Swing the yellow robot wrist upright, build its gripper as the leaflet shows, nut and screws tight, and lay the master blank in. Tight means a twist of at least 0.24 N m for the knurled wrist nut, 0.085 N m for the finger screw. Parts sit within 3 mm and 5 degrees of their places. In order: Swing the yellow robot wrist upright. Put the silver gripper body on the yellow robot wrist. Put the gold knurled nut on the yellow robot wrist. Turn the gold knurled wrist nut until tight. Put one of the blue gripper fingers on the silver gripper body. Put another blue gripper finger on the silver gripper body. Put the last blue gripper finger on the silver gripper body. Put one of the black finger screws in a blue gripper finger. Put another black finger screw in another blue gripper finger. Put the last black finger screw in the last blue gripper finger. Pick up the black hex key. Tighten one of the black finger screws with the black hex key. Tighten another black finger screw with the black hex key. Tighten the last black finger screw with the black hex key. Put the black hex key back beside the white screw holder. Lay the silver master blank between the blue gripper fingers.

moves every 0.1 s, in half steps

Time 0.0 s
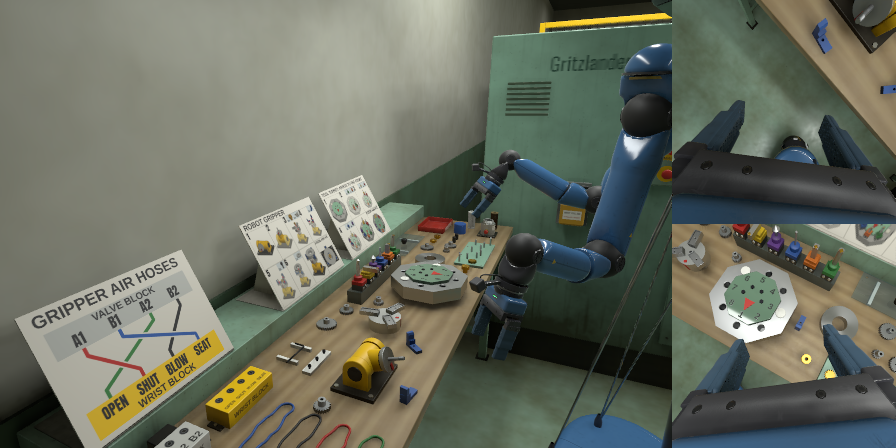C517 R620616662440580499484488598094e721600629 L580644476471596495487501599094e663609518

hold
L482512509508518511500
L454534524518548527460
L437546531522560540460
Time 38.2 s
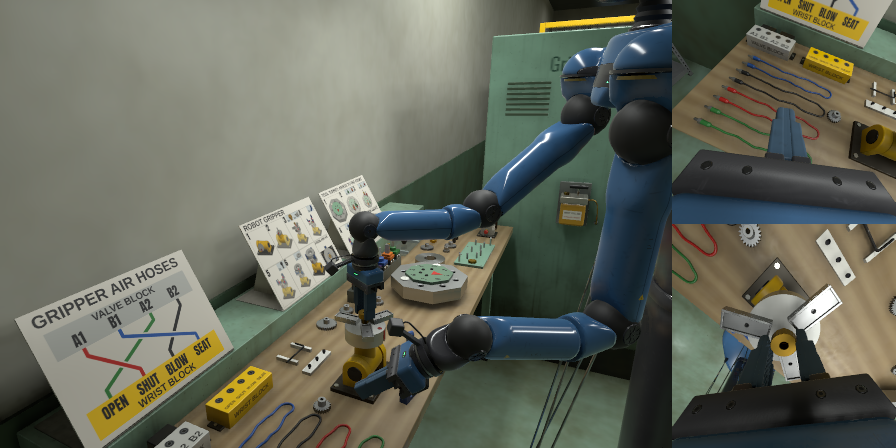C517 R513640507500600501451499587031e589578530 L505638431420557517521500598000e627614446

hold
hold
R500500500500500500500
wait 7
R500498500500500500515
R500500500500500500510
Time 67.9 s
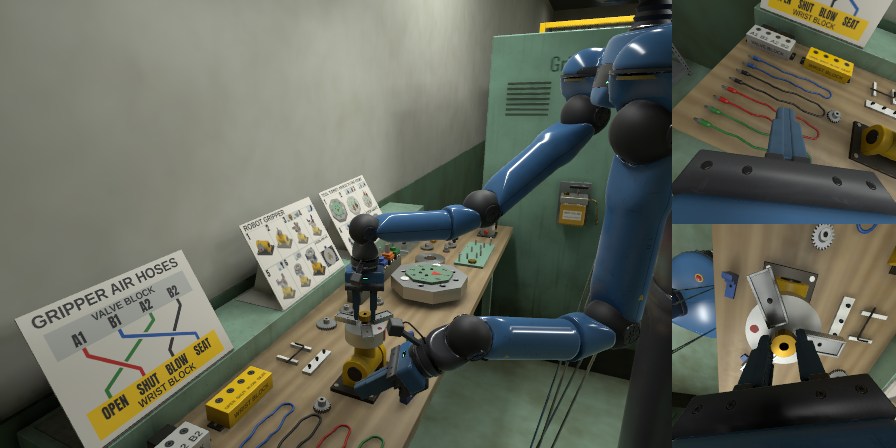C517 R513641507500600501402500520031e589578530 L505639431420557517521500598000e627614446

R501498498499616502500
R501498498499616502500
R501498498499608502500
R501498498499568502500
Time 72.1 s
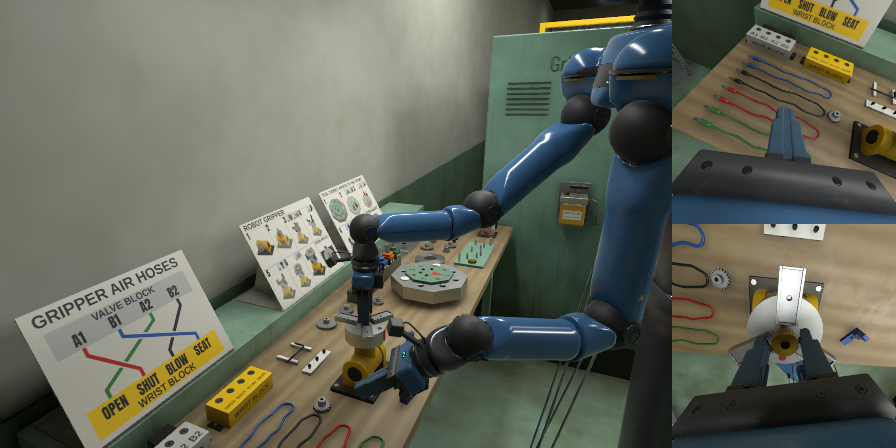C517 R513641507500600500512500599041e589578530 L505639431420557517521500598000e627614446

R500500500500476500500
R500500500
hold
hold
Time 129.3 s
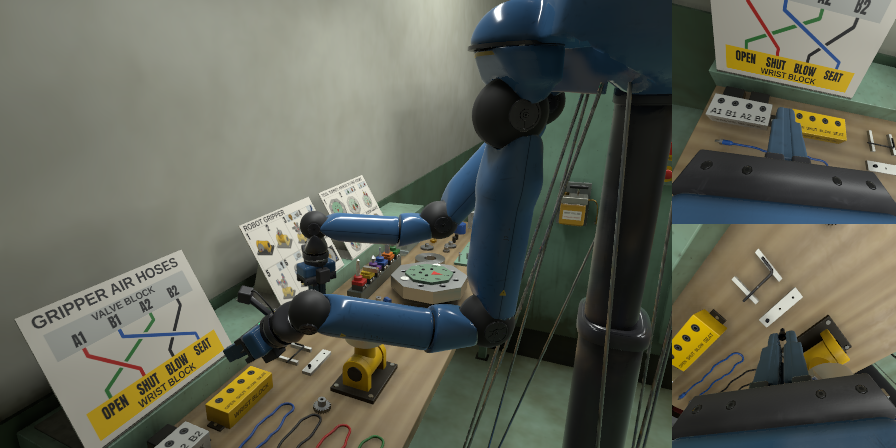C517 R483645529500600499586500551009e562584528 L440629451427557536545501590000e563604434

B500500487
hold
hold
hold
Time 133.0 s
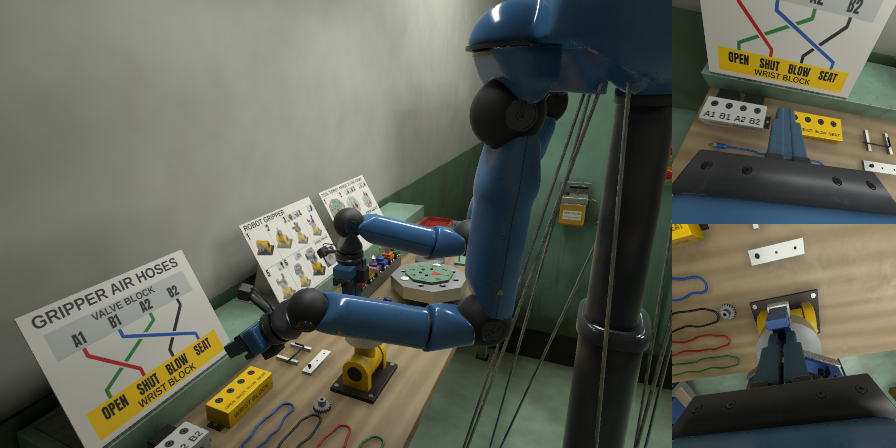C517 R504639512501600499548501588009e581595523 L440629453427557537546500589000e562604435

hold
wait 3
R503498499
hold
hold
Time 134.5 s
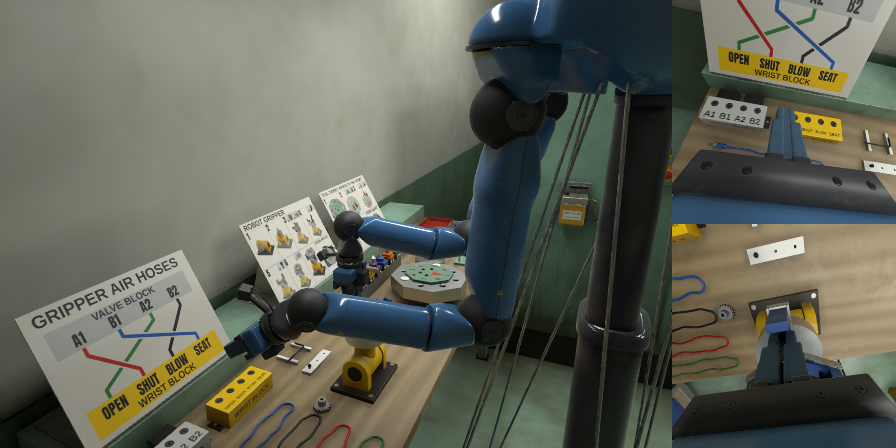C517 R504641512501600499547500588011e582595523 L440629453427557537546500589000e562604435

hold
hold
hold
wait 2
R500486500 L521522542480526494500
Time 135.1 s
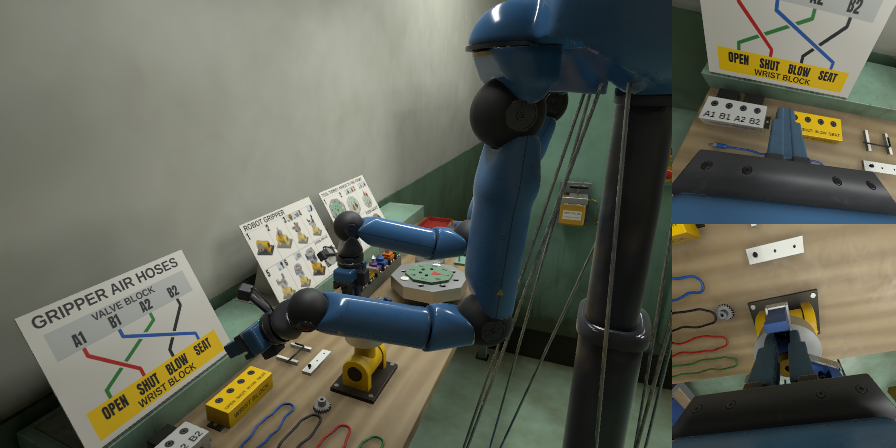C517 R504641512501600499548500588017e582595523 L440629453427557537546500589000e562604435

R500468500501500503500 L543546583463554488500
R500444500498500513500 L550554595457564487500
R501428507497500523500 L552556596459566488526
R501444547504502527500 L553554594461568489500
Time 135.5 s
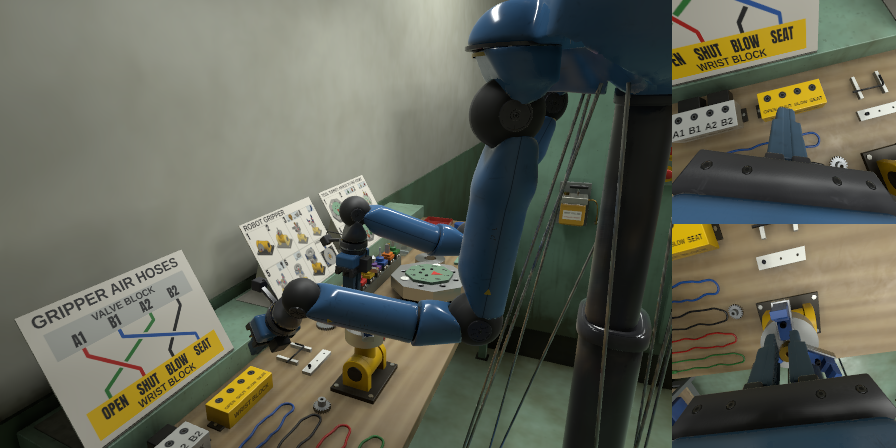C517 R504630513492600499547505588017e584597523 L450640472451575545580517558000e557603436

R500472588511506528500 L554552593461570489500
R496490608515508532500 L552552592463572490500
R491496614520506535500 L550552591464572491500
R488498615524504537500 L549550588467572490500
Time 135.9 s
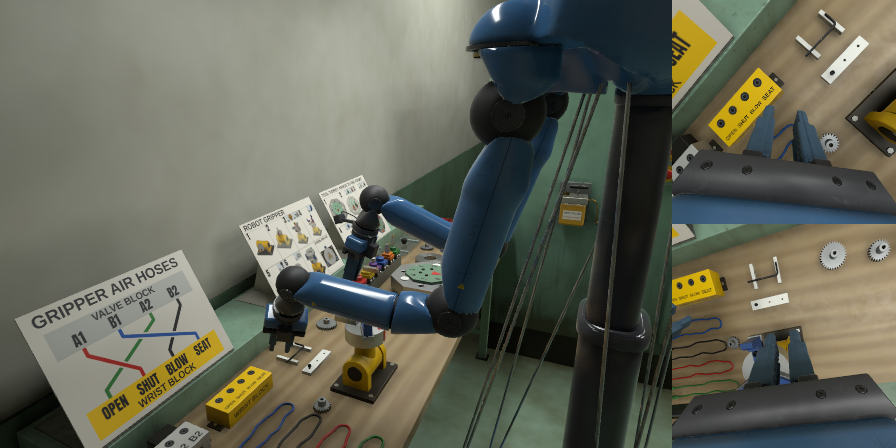C517 R503626534469594510550507587017e595601528 L461652492480590539598520503026e547602442

R485498613528502541500 L550548586470574489500
R486498612531502545500 L550548586472574488500
R486496612533500546500 L548548583474572489500
R487490613535500545500 L538550566479558492500
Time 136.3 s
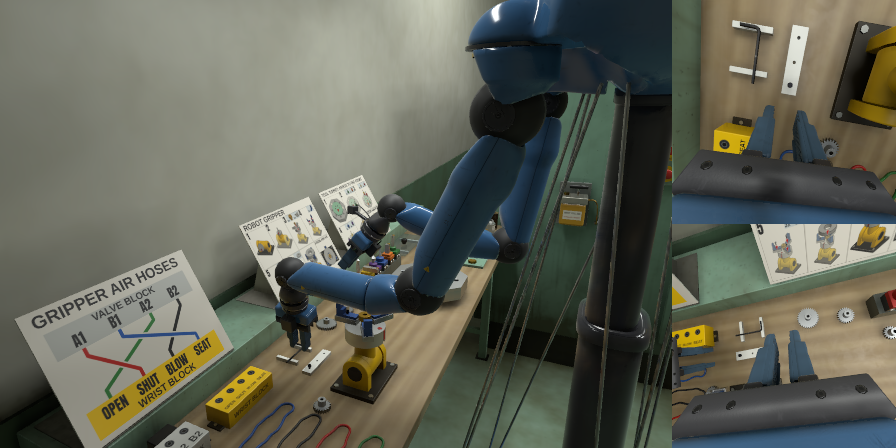C517 R500625559441576529548505587017e610603530 L472663511506598521584507447026e535596455

R489488605534502540500 L527550548486540493500
R494492564521502524500 L515530523493520496500
L504508505
hold
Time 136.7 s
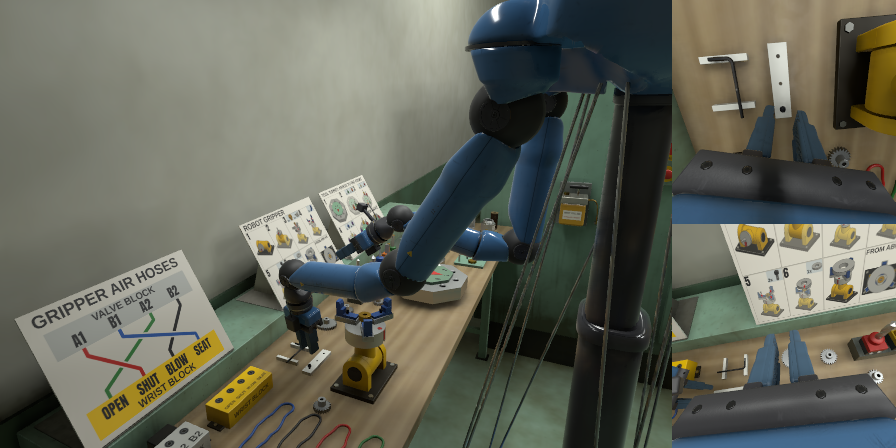C517 R498624573429558540549500587017e616604529 L476670518512599512573500431026e530592463

hold
L500500500
hold
R500502504
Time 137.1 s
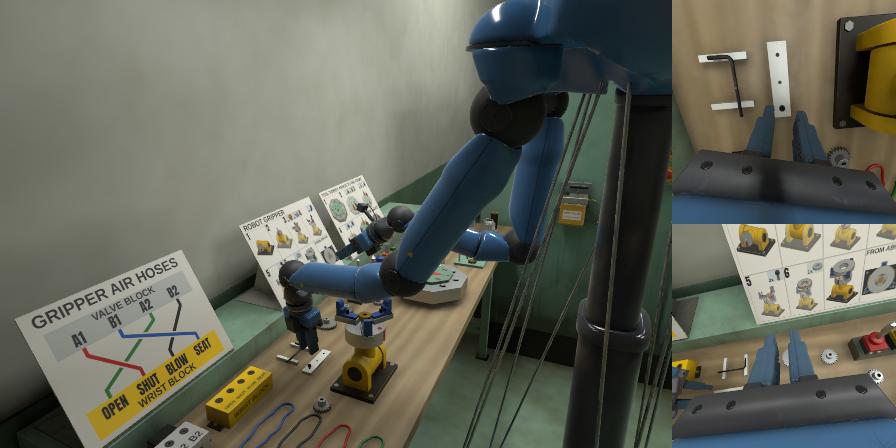C517 R498623573429558540549500587017e616604529 L476670518512598513573500432026e530592463

hold
R499500502
hold
hold
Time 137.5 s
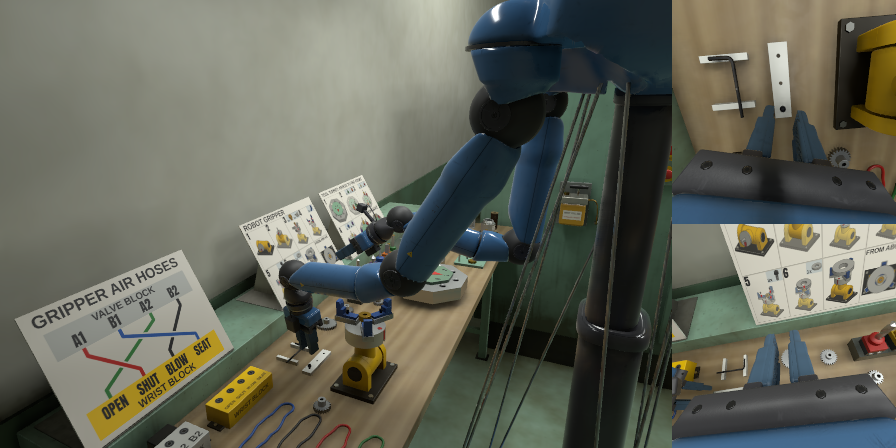C517 R498624573429558540549500587017e616604529 L476670518512598513573500432026e530592463

hold
L504526502
L504550505
R500500500 L504548505
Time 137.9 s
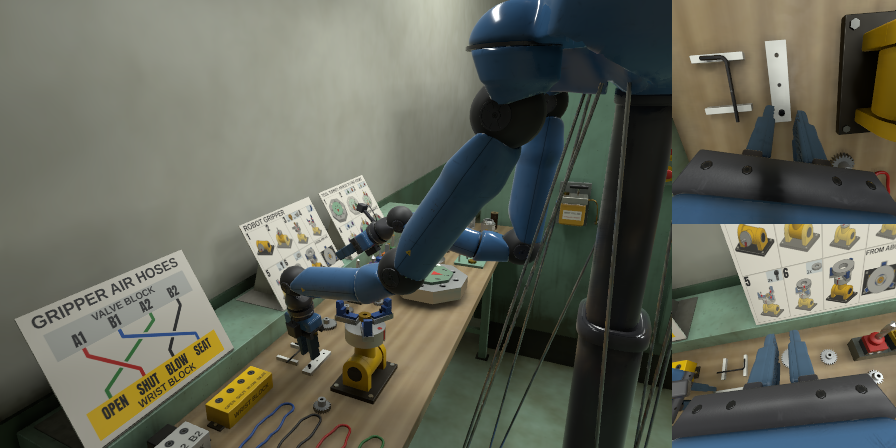C517 R498624573429558540549500587017e616604529 L476676518512598513573500432026e528591464

L503534504500502500500
L503528504
L503522504500500500500
L504512502
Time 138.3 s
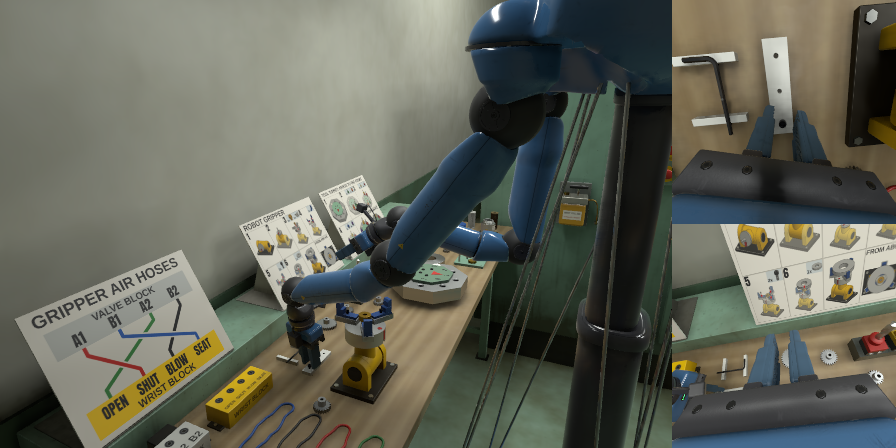C517 R498624573429558540549500587017e616604529 L477682519512598512573500431026e525588467

hold
hold
L500500500
L500500500500500500474
hold
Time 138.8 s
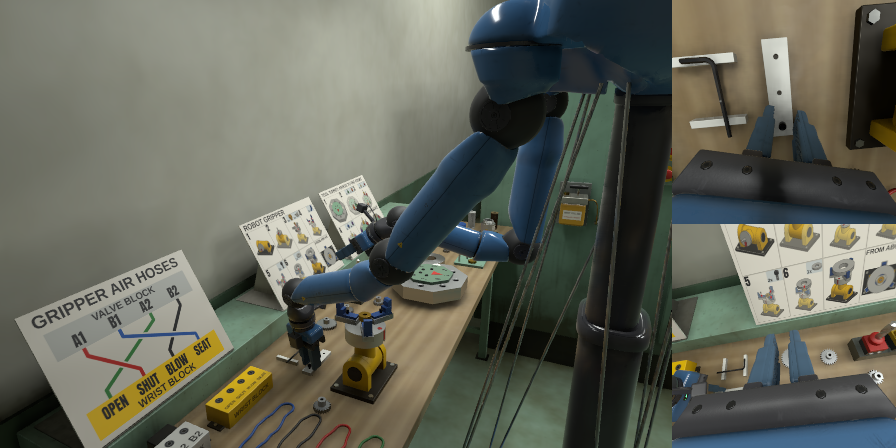C517 R498624573429558540549500587017e616604529 L477683519512598513573500431026e525588467

hold
hold
hold
hold
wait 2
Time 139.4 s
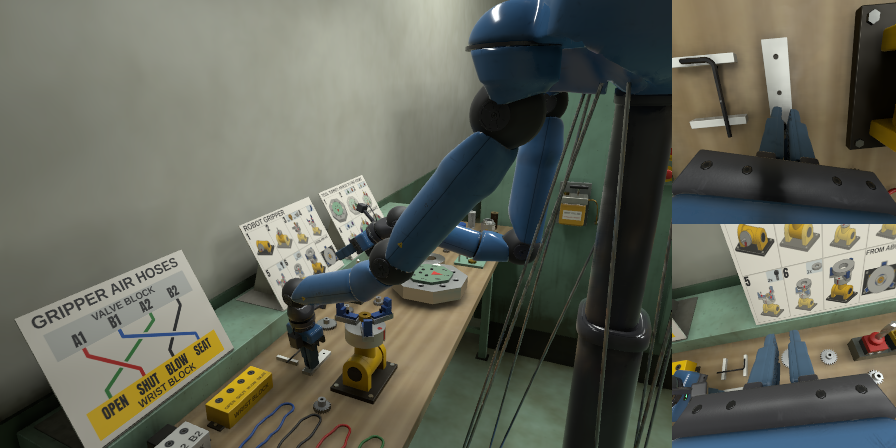C517 R498624573429558540549500587017e616604529 L477683519512598513573500431009e525588467

L500486500
L500470500
L501450498
L503436495500498500500
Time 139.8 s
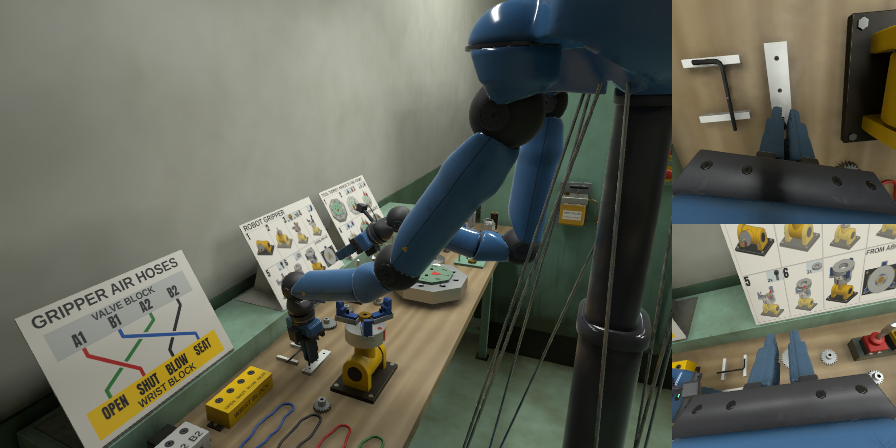C517 R498624573429558540549500587017e616604529 L477677519512598513573500431009e528590465

L513430480502492501500
L522428462501486503500
L532422451501480503500
L537414449503476504500
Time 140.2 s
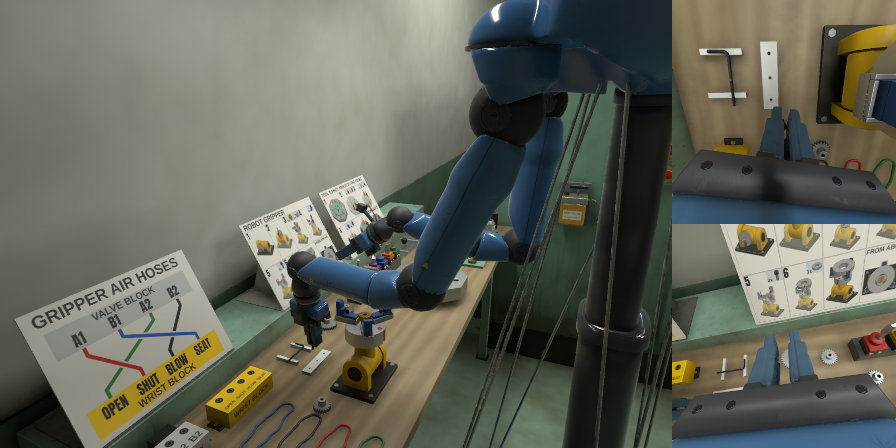C517 R498624573429558540549500587017e616604529 L481660512508599515579503439009e539598455

L544410453504470502500
L550408458504464502500
L563414469502456501500
L578426479500448496500
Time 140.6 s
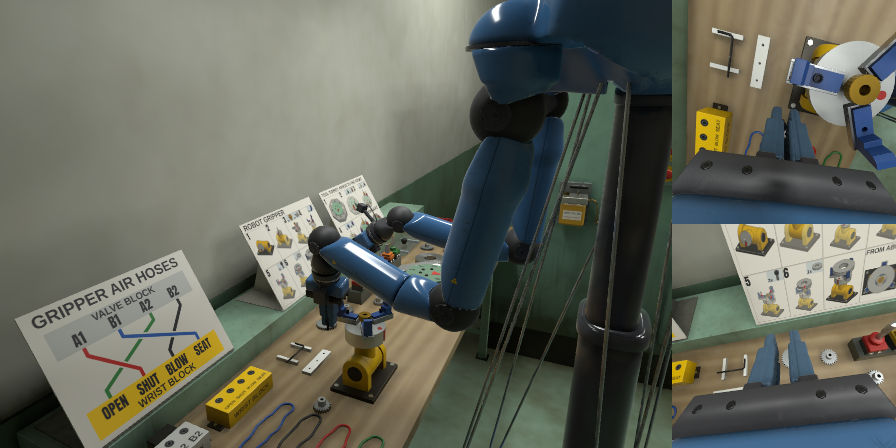C517 R498624573429558540549500587017e616604529 L492640503501598519592507462009e553602445

L591446479499444493500
L600470475497444492500
L580496476497456492500
L543518482499478493500
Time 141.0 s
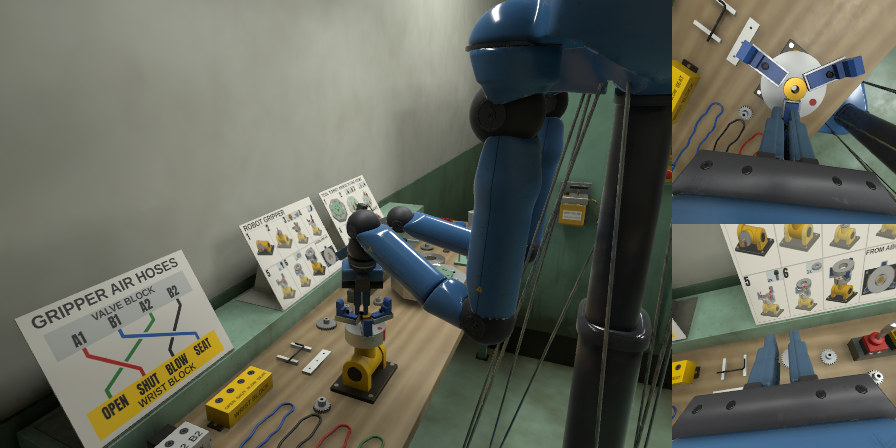C517 R498624573429558540549500587017e616604529 L511633499498598518600502500009e565604435

L514522489
L502512496498498499500
hold
L499500502500500500500
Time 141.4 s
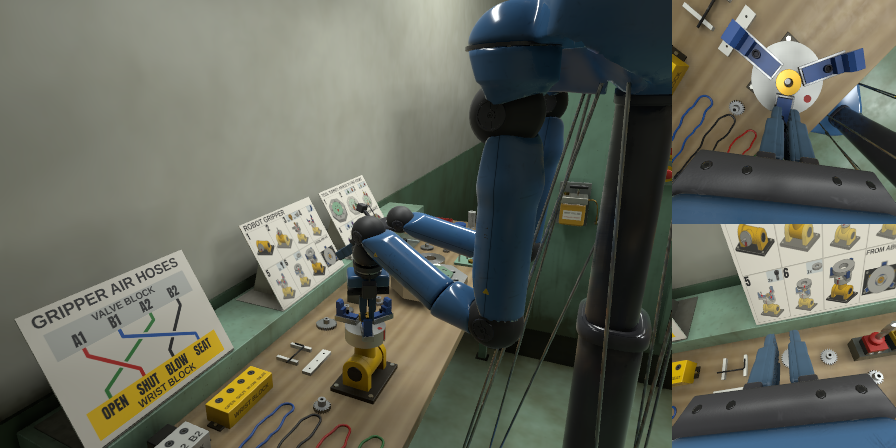C517 R498624573429558540549500587017e616604529 L513636497499599517600500503009e567604433

L502498501
L503500499
L500502500
L500506500
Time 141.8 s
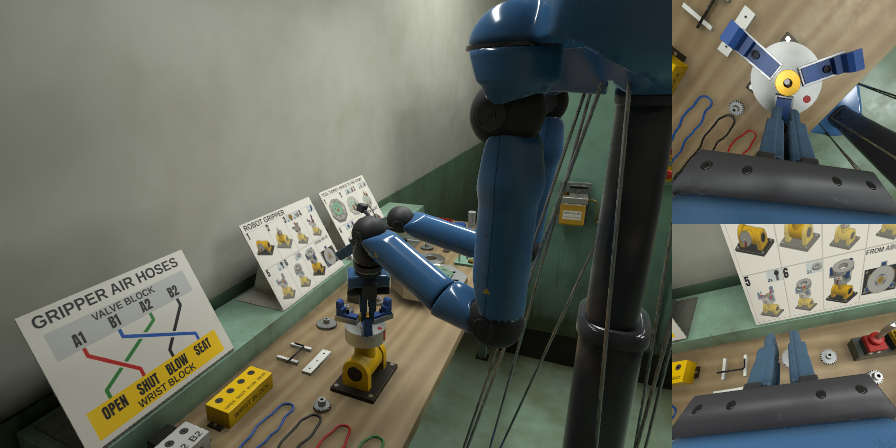C517 R498624573429558540549500587017e616604529 L513636497499598517600500503009e567604433

L499508502
L500508500
L500508500
L500506500
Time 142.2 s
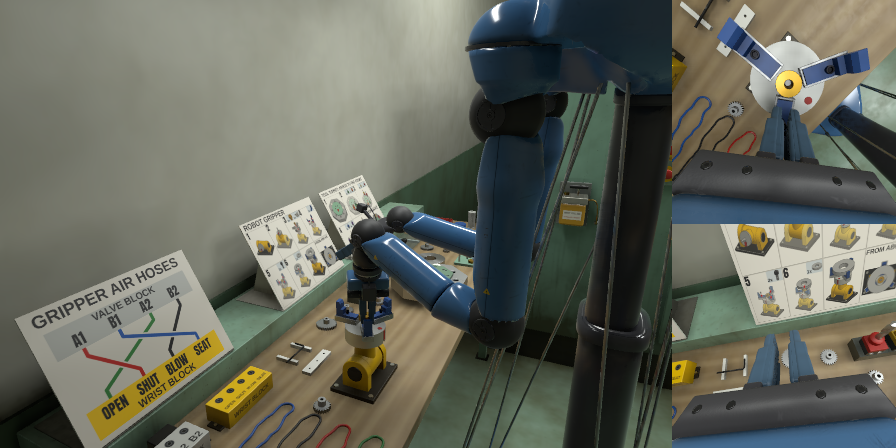C517 R498624573429558540549500587017e616604529 L513638497499598517600500503009e567604433

hold
hold
L500506500
L500512500
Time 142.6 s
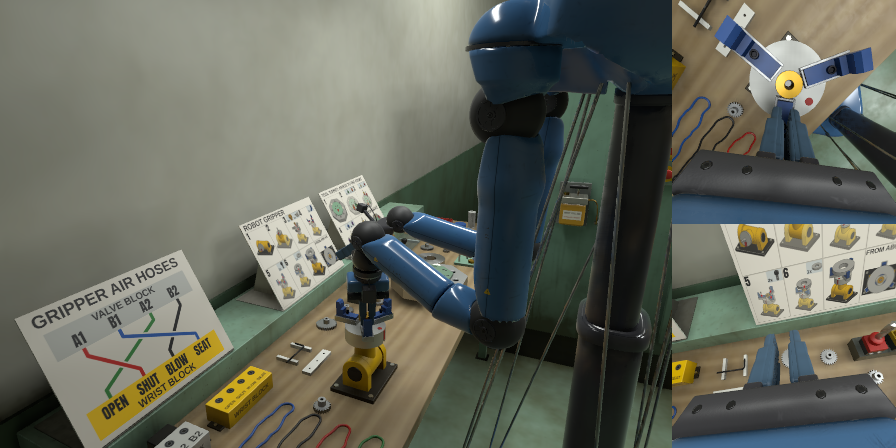C517 R498624573429558540549500587017e616604529 L513639497499598517600500503009e567604433

L501510498
hold
hold
L502500501500500500514
L502500501500500500508
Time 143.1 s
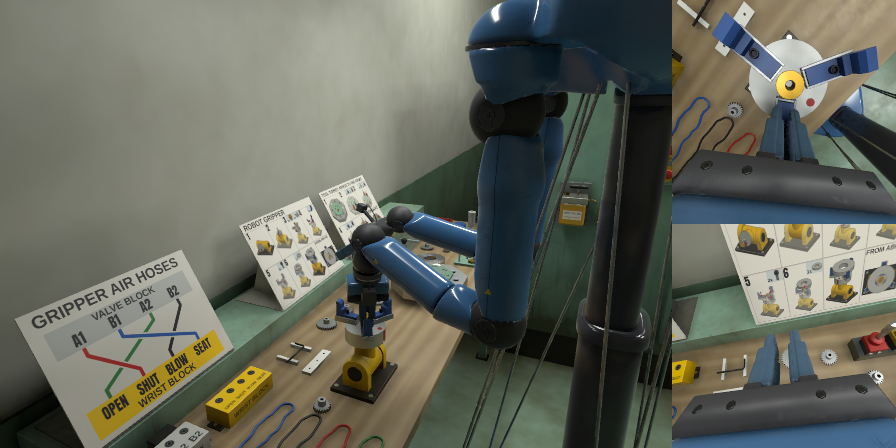C517 R498624573429558540549500587017e616604529 L513640497499598517600500503009e568604432

hold
hold
hold
hold
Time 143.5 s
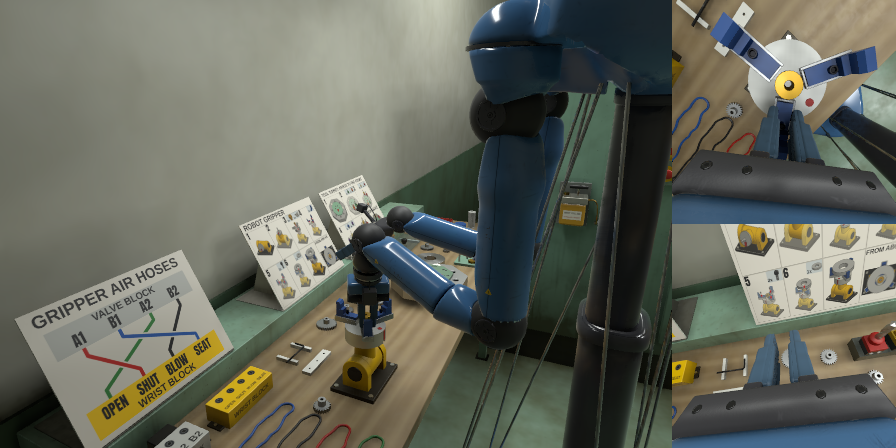C517 R498624573429558540549500587017e616604529 L513640498499598517600500503017e568604432

hold
hold
L500486500
L500468500
L500442500505500503500
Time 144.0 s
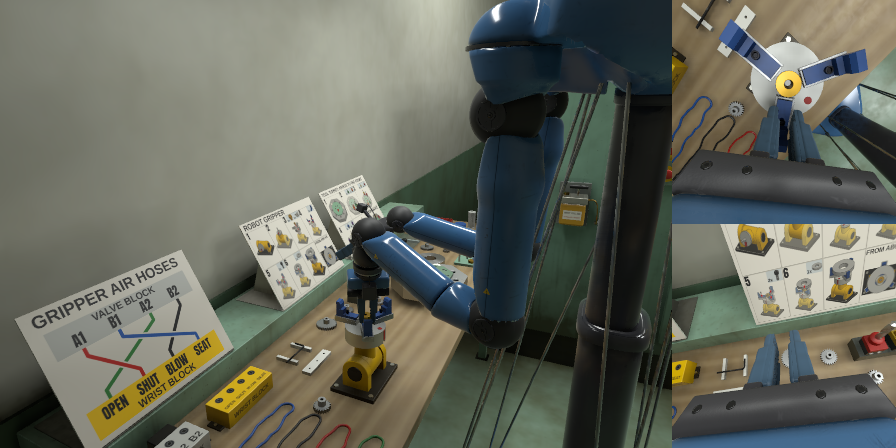C517 R498624573429558540549500587017e616604529 L513635498499598518600501503017e567604433

L492428503509502505500
L456456516512514504500
L416494533513530500509
L397514539518538496500
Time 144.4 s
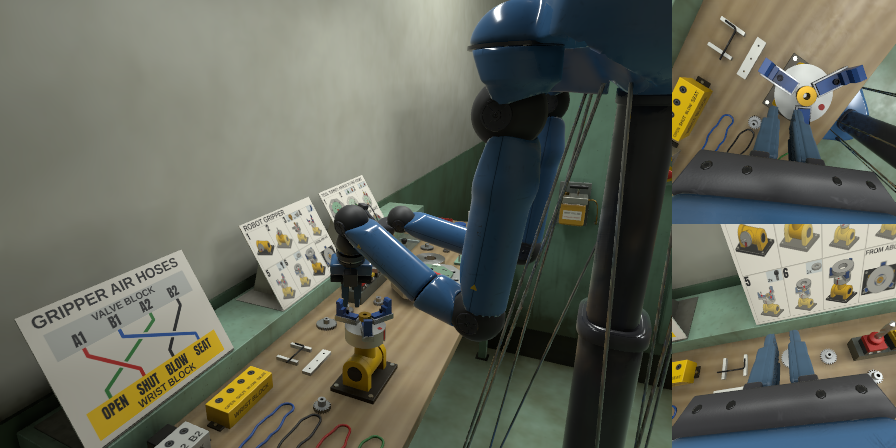C517 R498623573429558540549500587017e616604529 L501628502501596528599502488019e560604439

L392520539522540493500
L397526539524538492500
L402528542524534492500
L407530549522528491500
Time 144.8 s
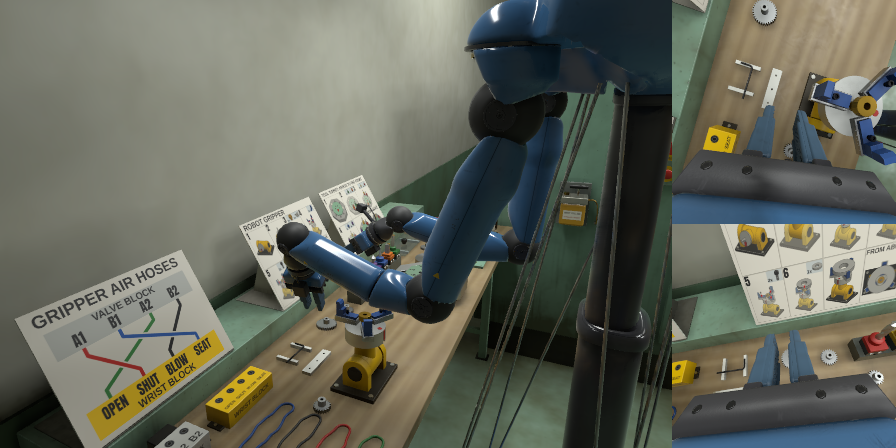C517 R498624573429558540549500587017e616604529 L479634511517589542592500462026e540599449

L409530555521522490500
L418528555517514493500
L424526553514508494500
L446520540509506496500
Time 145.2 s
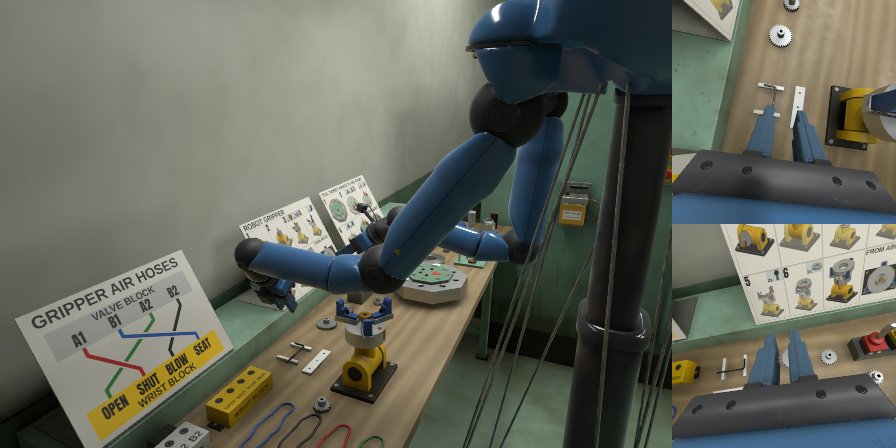C517 R498624573429558540549500587017e616604529 L461640523528582550588499452026e519588458

L477508519504502500500
L498502504
hold
hold
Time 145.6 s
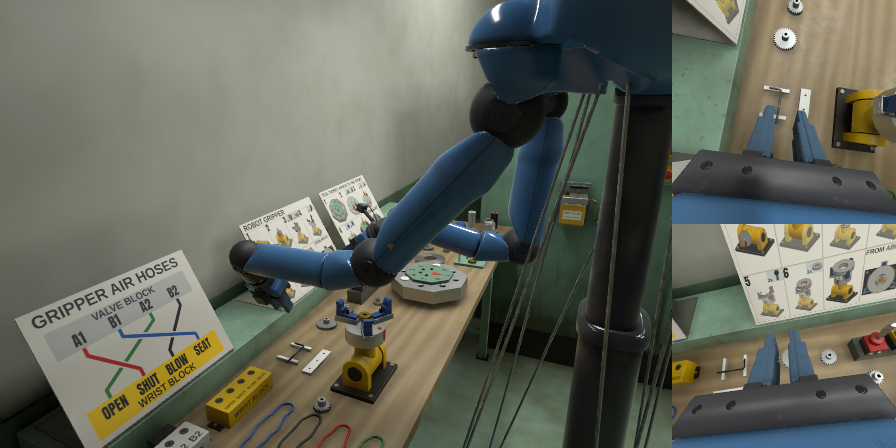C517 R498624573429558540549500587017e616604529 L460641524528582551588500452026e515585459

hold
hold
L498502504
hold
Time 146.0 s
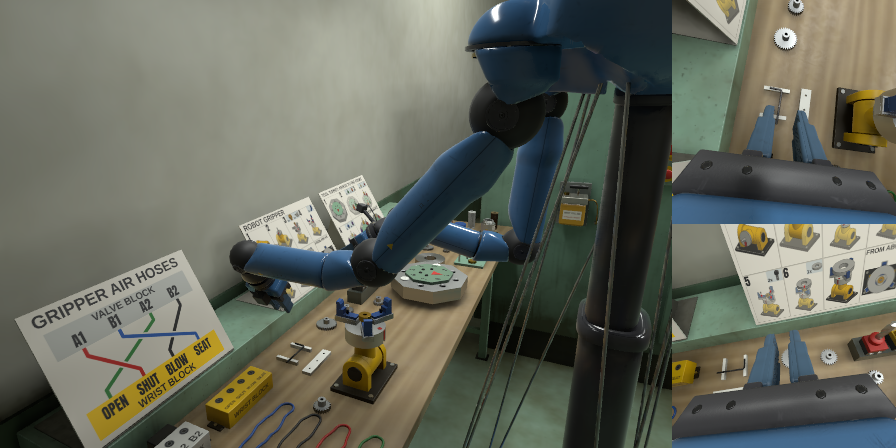C517 R498624573429558540549500587017e616604529 L460641524527582551588500452026e515585459

hold
hold
R501502498 L501502498
R500514500e503516499 L500514500e500514500
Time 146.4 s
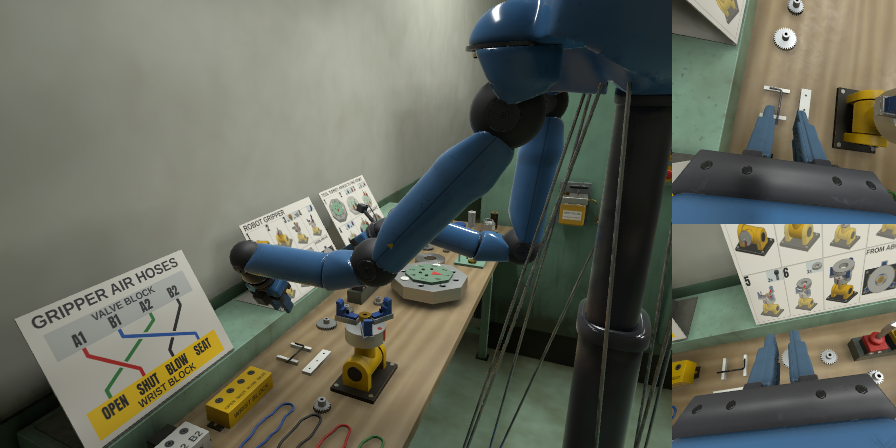C517 R498624573429558540549500587017e616604529 L460642524527582551588500452026e515585460

R500532500e503532499 L500530500e500532500
R500544500e503542499 L500544500e500542500
R500552500e503542499 L500552500e497540501
R500548500e503540499 L500546500e497540501
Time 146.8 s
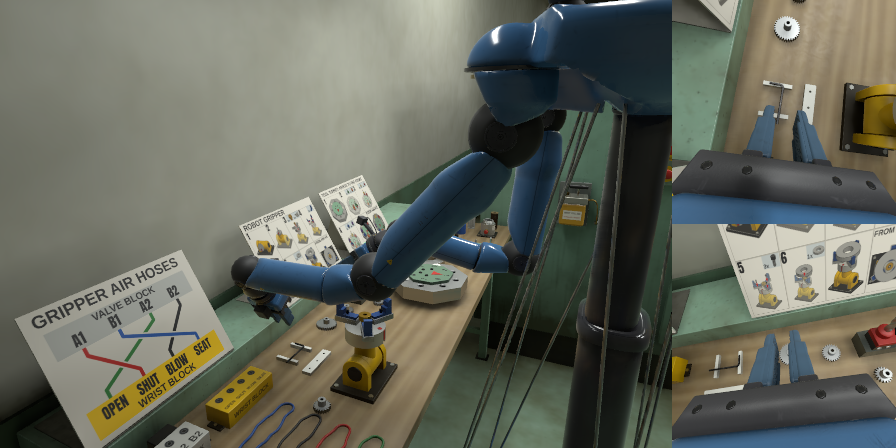C517 R498635573429558540549500587017e616612529 L460652524528582550588500452026e515592460

R500538500e502540501 L500538500e500540500
R500536500e500540500 L500538500e500540500
R500540500e503540499 L501540498e500540500
R500540500e503540499 L501538498e500540500
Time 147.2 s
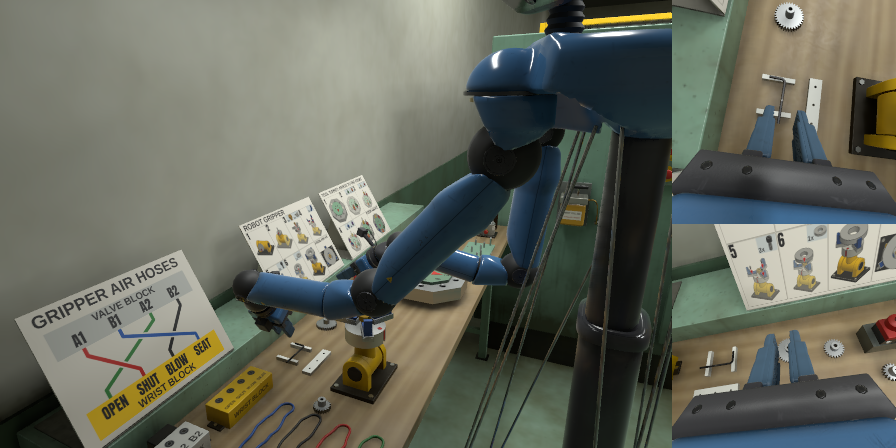C517 R498643573429558540549500587017e616620529 L460661524527582551588500452026e515601460

R500538500e503540499 L500538500e500540500
R500530500e500540500 L502532501e500540500
R500516500e500532500 L502516501e502532501
hold
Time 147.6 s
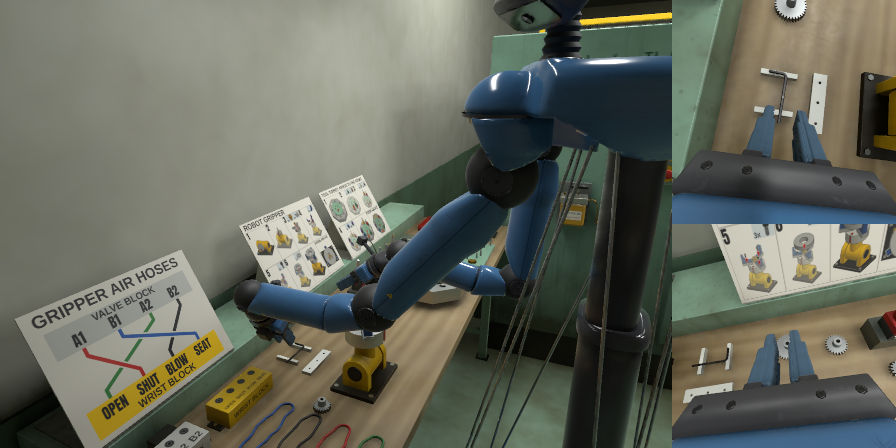C517 R498649573429558540549500587017e616629529 L460666524527582550588500452026e515609459

hold
hold
hold
L500504500
